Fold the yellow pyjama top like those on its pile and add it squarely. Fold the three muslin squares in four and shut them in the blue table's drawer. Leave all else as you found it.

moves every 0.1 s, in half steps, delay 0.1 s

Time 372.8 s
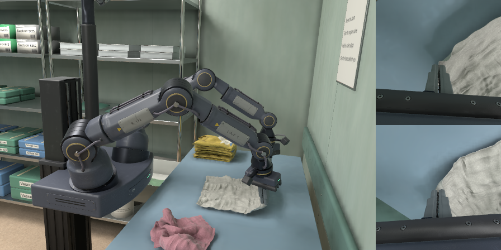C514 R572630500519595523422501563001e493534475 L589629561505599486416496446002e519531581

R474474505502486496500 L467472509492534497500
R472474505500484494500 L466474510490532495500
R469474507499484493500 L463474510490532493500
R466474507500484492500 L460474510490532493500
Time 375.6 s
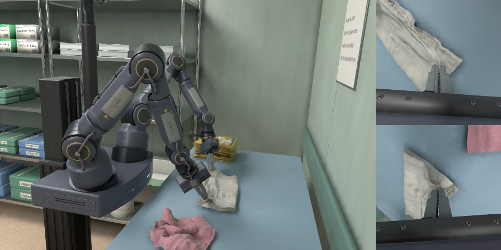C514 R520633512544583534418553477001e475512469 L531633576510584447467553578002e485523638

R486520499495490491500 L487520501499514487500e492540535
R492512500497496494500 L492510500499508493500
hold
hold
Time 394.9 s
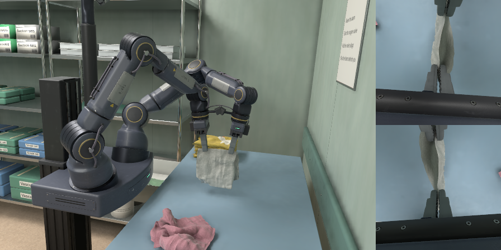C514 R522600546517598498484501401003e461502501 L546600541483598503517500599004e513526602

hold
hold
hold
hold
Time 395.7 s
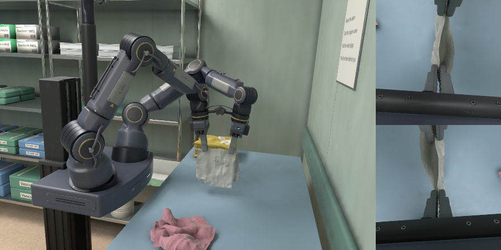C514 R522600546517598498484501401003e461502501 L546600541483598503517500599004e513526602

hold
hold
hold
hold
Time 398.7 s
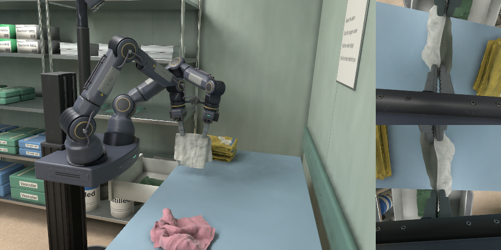C514 R496600603517598498485501401003e436502558 L521600598483599503516500599004e486525660

B444523500
B445523500
B449521500
B456518500
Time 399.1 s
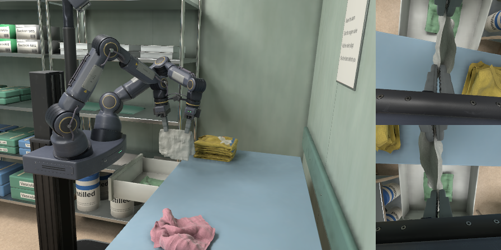C514 R475600619518598498485500401003e416502573 L500600614483599503516500599004e466526675

B466514500
B479509500
hold
hold
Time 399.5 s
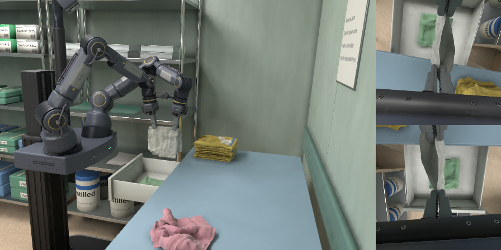C514 R462599629518598498485500401003e403502583 L487599624483599503516500599004e453526685

B500500500
R496498498500498500500 L497498500500498500500
R490498498499492499500 L493496504499492499500
R492500491497484497500 L494496505497484497500
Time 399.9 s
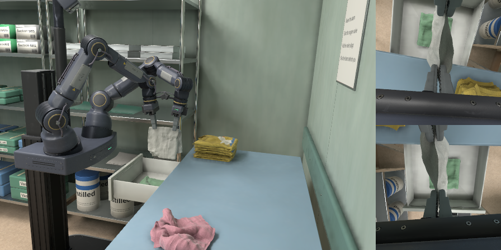C514 R462600629517598498485501401003e402502583 L487600624483598503516500599004e453526685

R495504483496476496500 L497500506496474496500
R495506480497468494500 L495502507496468496500
R495508477497466494500 L494502508497466494500
R495508477495468494500 L493504507497468494500
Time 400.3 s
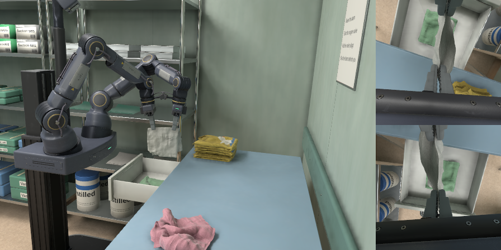C514 R461601626521598499503498400003e401501580 L486600626486599497498502600004e450523689

R497510479495468494500 L493508507495468494500
R498512480496466496500 L494510508495466494500
R499514479496466496500 L494510508496466496500
R502516479495466494500 L493512507496468496500
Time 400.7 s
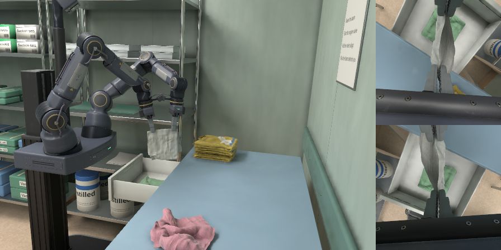C514 R461604621524597502530494405003e402501574 L485602628492599491470506595004e444519693

R504516480495468494500 L490512507496468496500
R504516480497468494500 L491514508495466494500
R505518482497466494500 L491514508495466494500
R506518483495466494500 L491514508496468496500
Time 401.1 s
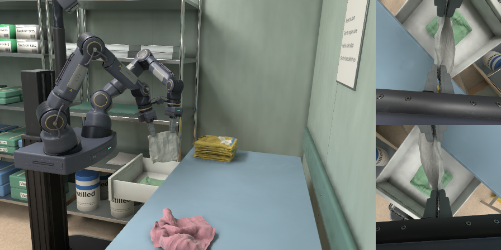C514 R462607617527596505550490414003e403501571 L484605629498599487451511586004e441517694

R508518485493468495500 L491516508495468494500
R510518485492468494500 L491520508493468493500
R510520485490470493500 L491522505490470493500
R510524485489470491500 L493526504490470493500
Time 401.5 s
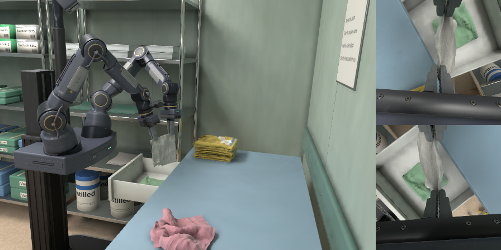C514 R465611614530595507569484430003e406503568 L483609631506598483432517571004e437514696

R513528485489470491500 L496530504490468493500
R516528485489470491500 L496532501489470491500
R519530485489470491500 L494534500489470491500
R519534485489470491500 L494538500489468491500
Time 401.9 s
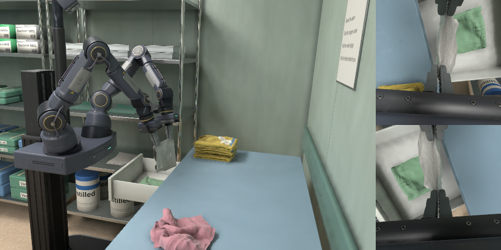C514 R468617611534594507582474449003e410505569 L482616632516596478418526552004e435512695

R519536485488468492500 L496540498489468491500
R518532487490472493500 L496538496490472493500e513494458
R515526489492478494500 L496532496492478494500
R509518492493484495500 L494522497493484495500
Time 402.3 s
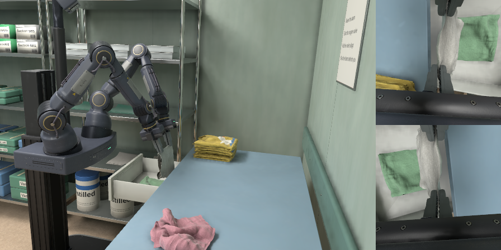C514 R473625608538592508589466471003e415509571 L481625632528593475411535530004e436510688

R504508496497492497500
L497500500
L497498500500498500500
hold
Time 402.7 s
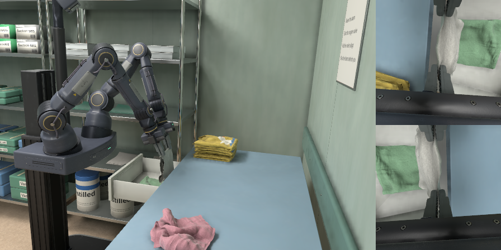C514 R474628608539592508591463479003e416511572 L481628632531591474410537522004e437509682

hold
hold
hold
hold
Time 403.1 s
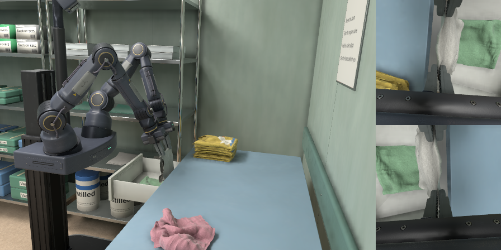C514 R474628608539592508591463479003e416511572 L481628632531591474410537522004e437509682

hold
hold
hold
R500504497 L501504499
R506510495499500499500 L507512496499500499500
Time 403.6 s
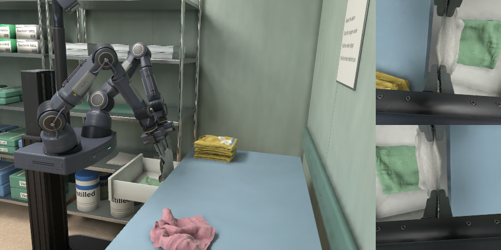C514 R475628608539592508591463479003e417511573 L481628632531591474410537522004e437509681

R513518493499500496500 L513520493499500496500
R516524491499500496500 L516524494
R514526492499500496500 L514528492500500497500
R512528495499500496500 L512530495499500496500
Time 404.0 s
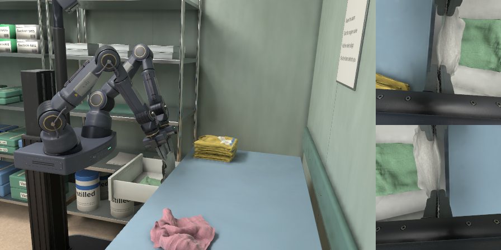C514 R478633606541591507590461479003e418513576 L484633630533591474410539522004e440510676

R507532496497500494500 L507532499499500493500
R501534499499500493500 L504532499499500493500
R490530501499500493500 L494526500498500491500
R481520504497500494500 L481520504498500491500
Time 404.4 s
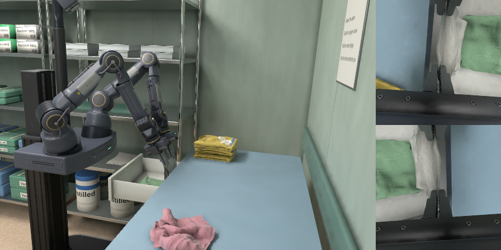C514 R479640606545589507588457480003e418517592 L486640630537589473412543521004e449521684

R473514506496500493500 L471518507497500494500
R469514504498500491500e448548611 L469514507497500494500
R469514507499500493500e453546587 L467514506499500493500
R469514507499500496500e461540564 L466514507
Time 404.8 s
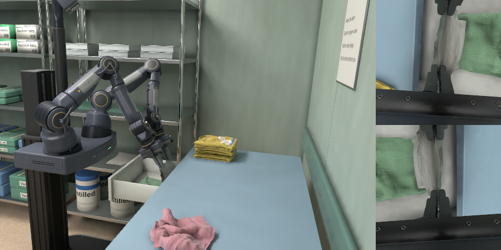C514 R474644607549587505586452481003e407526620 L480644632541586471414548520004e452530694

R467516506 L467514506500500497500
R467516506500500497500 L469514507
R470516506 L469516507
R470518506500500500500 L469518507
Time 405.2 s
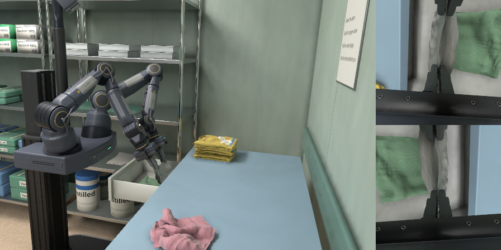C514 R467647609551586505585451481003e399534632 L474647633543586471415549520004e454536699

R470518506500500503500 L471520507500500503500
R469520507501500504500 L470520506
R470520509501500504500 L471520507501500504500
R471520507503500506500 L471520507503500506500
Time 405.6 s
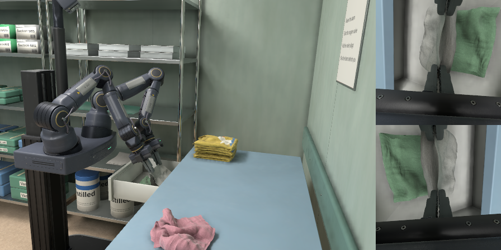C514 R461652611549587505586452480003e395538636 L468652635542586471415548520004e455543702

R472520505501500507500 L471520507503500506500
R472522505502500509500 L470522506502500509500
R473524506502500509500 L473522506504500510500
R473524506504500510500 L473522506504500510500
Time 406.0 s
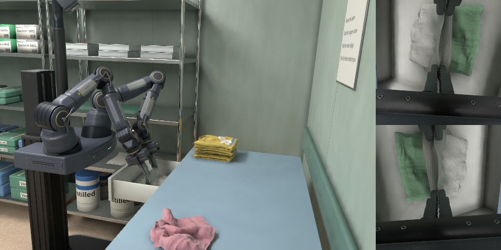C514 R455657612545589506588457479003e395539637 L462657636536589473412542521004e457547703

R474522505502500511500 L476522506504500510500
R476522506504498513500e520502489 L476524506502500511500
R481520504504500510500e517504492 L481520504504500510500
R486514502503500506500e516502491 L486514502504500507500
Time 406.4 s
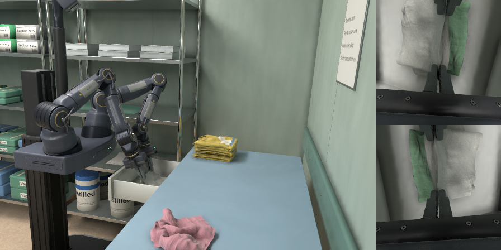C514 R450662613537593509592466479003e398540635 L457662638529592475409535522004e458550702

R493506501e510498493 L492506500501500504500
Re506498497
hold
hold
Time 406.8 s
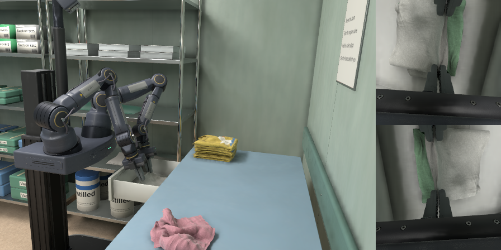C514 R449663614535593509592467479003e401540634 L456664638526593475408532522004e459551701

hold
hold
R494502500500500506500 L494500500501500501500
R490504501501498510500 L491502502503498506500
R489506502502498514500 L487504504502496511500
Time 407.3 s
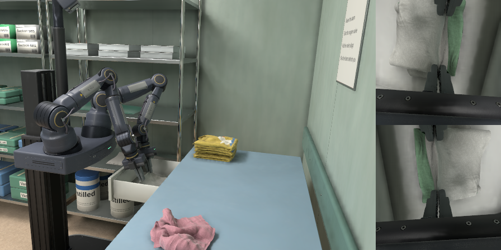C514 R449664614534594509593469479003e402539633 L455664638526593476408531522004e459551701

R487506504504498516500e546476447 L484506506502496514500
R484506504505496517500e550480440 L483506508504498516500
R484506504505496517500e558478424 L481506506505498517500
R484508504504496519500e566482409 L483506505505496517500
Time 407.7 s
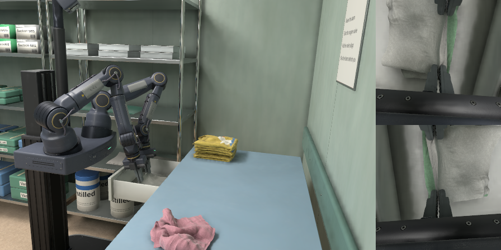C514 R446665615522597512596480480003e411535623 L453665640517596478405522521004e459548698

R488508505505496517500e561490410 L486508505505496517500
R493506507506496516500 L484508506505496517500
R490508504505496514500e525508466 L484508504505496517500
R489508500504496513500e507510496 L487506504504496513500
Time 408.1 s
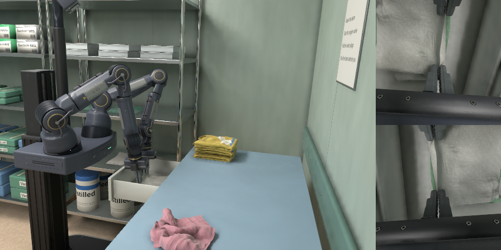C514 R444667616508598516598495483003e425533605 L449667641503598482402507518004e461542688

R492504500501498510500e498510513 L491502502502498509500
R493502501500498506500
hold
hold
